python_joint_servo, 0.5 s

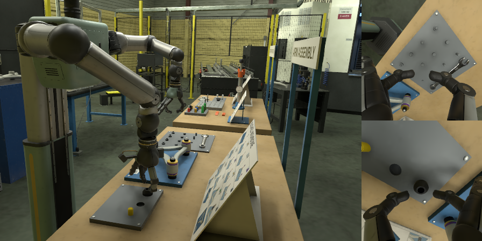R joints 92 38 -124 100 -57 -4 15, 492 -233 34, 0 0 -100, -71 71 1, 45, tips 0 -34 131, 23 103 129, 0 29 130, -23 101 130. L joints 109 81 -121 123 -79 -4 -5, 371 413 149, -1 0 -100, 72 70 -1, 27, tips 0 23 129, 23 -101 131, 0 -21 130, -23 -102 129. Torso joints 852. Base. Camera 857 -1073 499, -28 93 -24, 96 29 3
right.servo_j([1.601, 0.669, -2.166, 1.743, -0.994, -0.067, 0.263])
right.gripper.move(0.045)
right.move_thumb(0.000, -0.034, 0.131)
right.move_index(0.023, 0.103, 0.129)
right.move_middle(0.000, 0.029, 0.130)
right.move_ring(-0.023, 0.101, 0.130)
left.servo_j([1.899, 1.420, -2.108, 2.155, -1.376, -0.073, -0.085])
left.gripper.move(0.027)
left.move_thumb(0.000, 0.023, 0.129)
left.move_index(0.023, -0.101, 0.131)
left.move_middle(0.000, -0.021, 0.130)
left.move_ring(-0.023, -0.102, 0.129)
torso.move(0.852)
base.move(0.000, 0.000, 0.000)

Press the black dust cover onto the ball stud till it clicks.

right.servo_j([1.586, 0.663, -2.171, 1.725, -0.982, -0.073, 0.249])
right.gripper.move(0.047)
right.move_thumb(0.000, -0.034, 0.129)
right.move_index(0.023, 0.104, 0.128)
right.move_middle(0.000, 0.031, 0.131)
right.move_ring(-0.023, 0.102, 0.129)
left.servo_j([1.900, 1.419, -2.108, 2.155, -1.377, -0.072, -0.085])
left.move_index(0.023, -0.103, 0.129)
left.move_ring(-0.023, -0.102, 0.130)
